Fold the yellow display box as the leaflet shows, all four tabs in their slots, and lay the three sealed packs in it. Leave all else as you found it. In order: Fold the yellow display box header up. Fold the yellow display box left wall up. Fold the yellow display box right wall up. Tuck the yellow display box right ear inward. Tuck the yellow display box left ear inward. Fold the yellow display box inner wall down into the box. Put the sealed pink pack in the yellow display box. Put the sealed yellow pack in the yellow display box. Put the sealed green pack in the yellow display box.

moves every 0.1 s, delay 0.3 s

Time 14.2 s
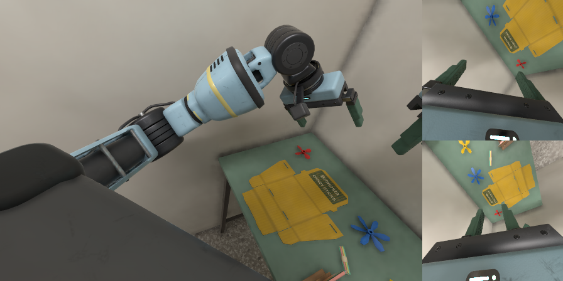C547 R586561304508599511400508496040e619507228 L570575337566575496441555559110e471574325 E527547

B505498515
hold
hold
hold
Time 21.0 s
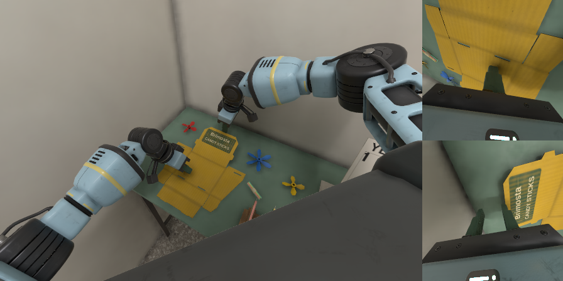C550 R515633384495598520452515414038e573547330 L480646341546588511424532557000e423594265 E479550

R484489463485500511500
R485496458485500510500
R487495461487501510500e515503496
R490496464488501510500e515503496
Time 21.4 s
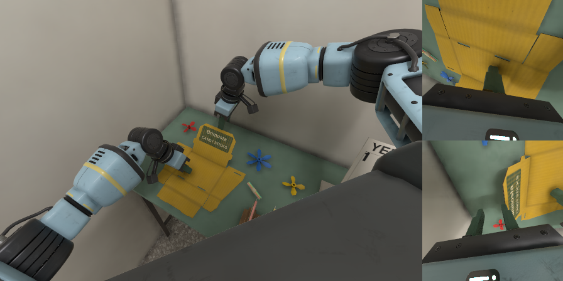C550 R510621375487599507451499413038e577542330 L480646341546588511424532557000e423594265 E479550

R493497469488501510500e515505496
R497495478490500508500e513506496
R499489489495500506500
R501492495503501501500
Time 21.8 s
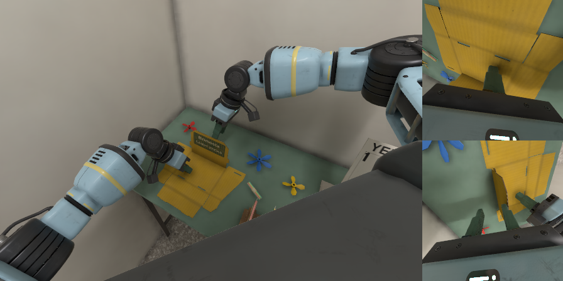C550 R505620358472595488453475415040e584544328 L481646341546588511424532557000e423594265 E479550

R502500497510501497500
R502505499514500494500
R501509499516500493500
R500510498517500493500
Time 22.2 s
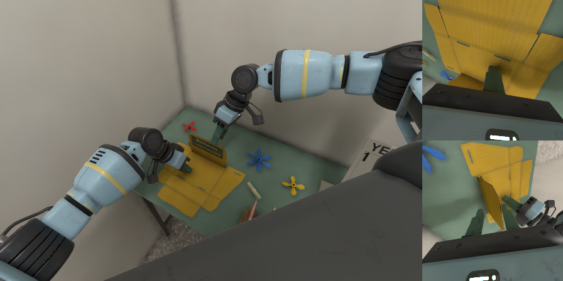C550 R504617351465592482454467418040e589545327 L481647341546588511424532557000e423594265 E479550

R499509497515500494500
R499506499509500496500
hold
R500500501501500500500
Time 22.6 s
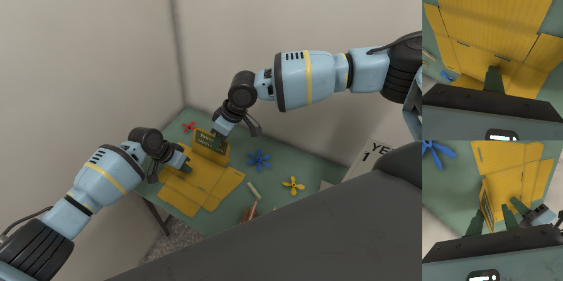C550 R505620350474597504452491413040e588540327 L481647341546588511424532557000e423594265 E479550

hold
hold
R500501499499501500460
R500501498e499496500
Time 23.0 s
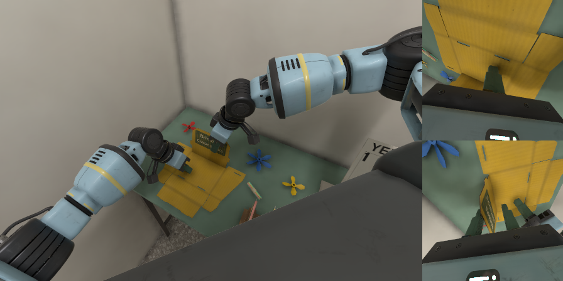C550 R505622350477597513451500413040e587540327 L481647341546588511424532557000e423594265 E479550

R500500498500501500500
L499502499
L496492501500500501500
L491483505502500503500
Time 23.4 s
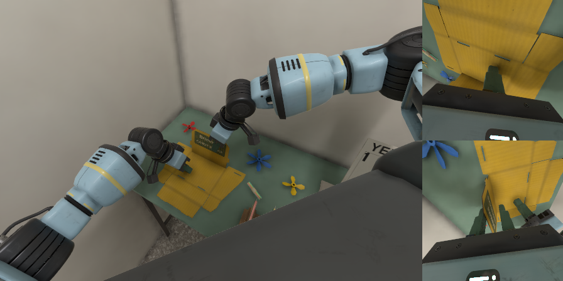C550 R505622349477597513450500413014e586539327 L481647342546588511424532557000e424594265 E479550

L481483517505498506500
R499501499 L472491526508496509500
R493501493 L469497530509495510500
R487501486 L468499530510494510500
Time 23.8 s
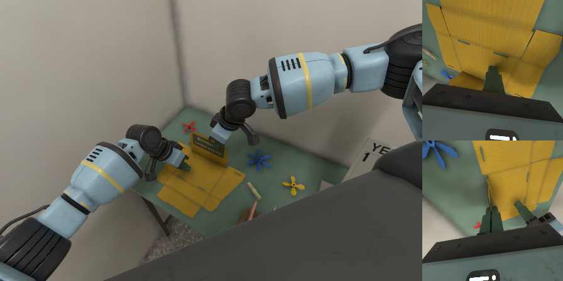C550 R505621349477597513450500413001e587539327 L479643342544589513424530557000e422592265 E479550

R483501483 L468499530510494510500
R484501484 L468500530510495510500e498488507
R490502490 L473505526508495509500
L478511521507496507500
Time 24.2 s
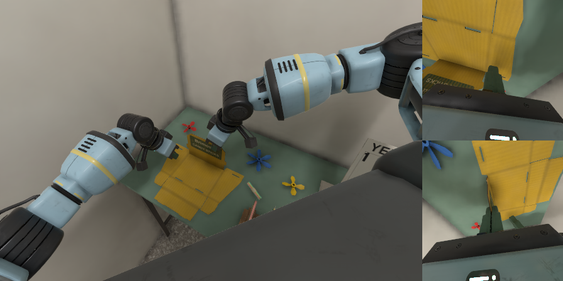C550 R502622346477597513450500413001e584539328 L466640354530592527417512554000e420588268 E479550

R500503500 L488516512504498504500
R500503500 L495518504
L500513501
L500507500
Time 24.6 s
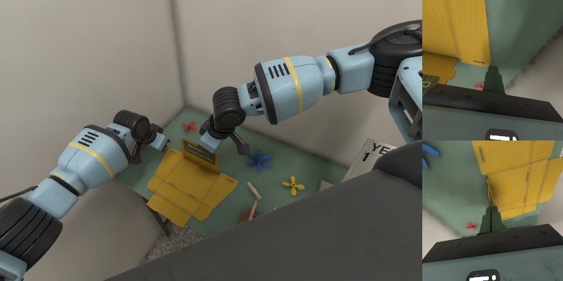C550 R498622342478597513450500413001e581539329 L454642365516591539413494548000e421584271 E479550

L500505500
hold
hold
L502503498500498500500
